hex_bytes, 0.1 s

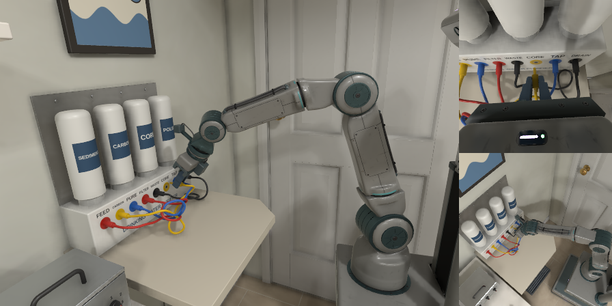R -175 325 785, -55 80 25, 41 0 91, 12. Base. Camera 424, -2 29 96, 100 6 0

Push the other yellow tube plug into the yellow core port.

7F380A85E7EE81D823FF0800800800
